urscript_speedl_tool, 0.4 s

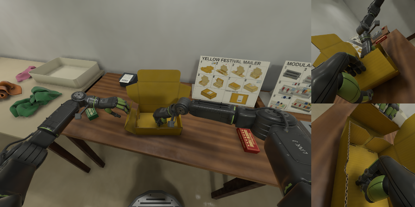R 22 569 395, -2 100 1, -90 -2 44, 0, tips 13 45 118, 23 44 124, 3 47 123, -12 51 122, -28 53 109. L -182 492 411, 57 82 2, -82 57 -2, 47, tips 15 -15 124, 21 -77 125, 4 -78 125, -13 -78 121, -28 -81 109. Base. Head 0 45. Camera 585, 0 71 71, 100 0 0

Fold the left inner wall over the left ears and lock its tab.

speedl(in_tool([0.000, 0.000, 0.000, 0.00, 0.00, 0.00]), a=5) # right
rq_move(255) # right
set_thumb([0.000, 0.000, 0.000]) # right
set_index([0.000, 0.000, 0.000]) # right
set_middle([-0.001, 0.001, 0.002]) # right
set_ring([0.000, 0.000, 0.000]) # right
set_little([0.000, 0.000, 0.000]) # right
speedl(in_tool([0.001, -0.102, 0.056, -0.10, 0.00, 0.00]), a=5) # left
rq_move(128) # left
set_thumb([0.000, 0.000, 0.000]) # left
set_index([0.000, -0.003, 0.000]) # left
set_middle([0.000, 0.000, 0.000]) # left
set_ring([0.000, 0.000, 0.000]) # left
set_little([0.000, 0.000, 0.000]) # left
set_base([0.000, 0.000, 0.000])
set_head([0.00, 0.00])
